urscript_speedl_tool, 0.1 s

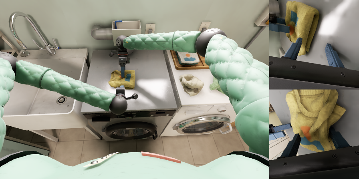R -77 683 578, 0 79 -61, 0 61 79, 72. L -77 684 432, 0 64 77, 0 77 -64, 60. Base. Head 0 56. Camera 722, 0 83 55, 100 0 0

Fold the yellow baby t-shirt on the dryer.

speedl(in_tool([-0.002, -0.035, 0.028, 0.21, 0.00, 0.00]), a=5) # right
rq_move(96) # right
speedl(in_tool([0.000, 0.000, 0.000, 0.00, 0.00, 0.00]), a=5) # left
rq_move(116) # left
set_base([0.000, 0.000, 0.00])
set_head([0.00, 0.00])
